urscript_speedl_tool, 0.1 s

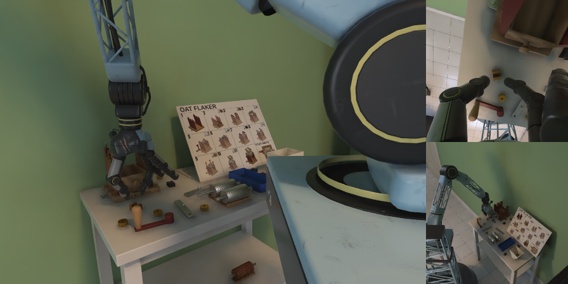R -234 289 732, -6 100 6, 68 0 73, 29, tips 0 -27 175, 30 115 165, 0 25 178, -30 124 158. Base. Camera 1155, -1 22 98, 100 4 0

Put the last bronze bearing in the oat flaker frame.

speedl(in_tool([-0.004, -0.005, 0.007, -0.04, 0.00, -0.15]), a=5)
rq_move(206)
set_thumb([0.000, 0.000, 0.000])
set_index([0.000, 0.000, 0.000])
set_middle([0.000, 0.000, 0.000])
set_ring([0.000, 0.000, 0.000])
set_base([0.000, 0.000, 0.00])
